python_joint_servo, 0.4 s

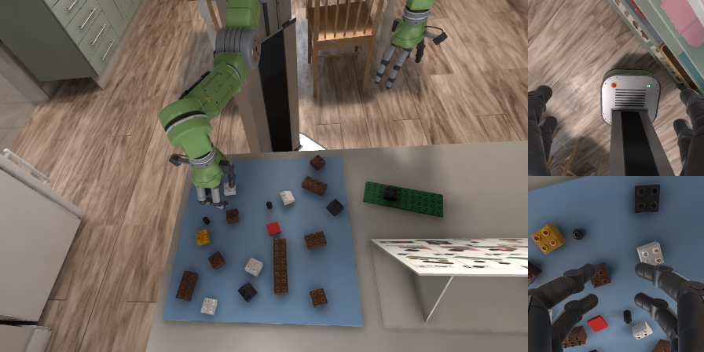R joints 57 -27 72 61 130 135 -51, 284 -509 955, 0 1 -100, -56 83 0, 39, tips 18 -28 146, 18 28 147, -18 28 147, -18 -28 146. L joints -15 -49 85 73 126 140 -129, 370 118 987, 0 0 -100, 0 -100 0, 126, tips 18 74 147, 18 -74 147, -18 -74 147, -18 74 147. Torso joints 814. Base. Camera 682 -622 1565, -48 30 -83, 68 72 -13
right.servo_j([0.996, -0.470, 1.256, 1.066, 2.273, 2.352, -0.895])
right.gripper.move(0.039)
right.move_thumb(0.018, -0.028, 0.146)
right.move_index(0.018, 0.028, 0.147)
right.move_middle(-0.018, 0.028, 0.147)
right.move_ring(-0.018, -0.028, 0.146)
left.servo_j([-0.266, -0.856, 1.475, 1.282, 2.200, 2.445, -2.247])
left.gripper.move(0.126)
left.move_thumb(0.018, 0.074, 0.147)
left.move_index(0.018, -0.074, 0.147)
left.move_middle(-0.018, -0.074, 0.147)
left.move_ring(-0.018, 0.074, 0.147)
torso.move(0.814)
base.move(0.000, 0.000, 0.000)

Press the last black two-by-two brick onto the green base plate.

right.servo_j([1.236, -0.558, 1.277, 1.103, 2.302, 2.296, -1.112])
right.move_thumb(0.018, -0.027, 0.147)
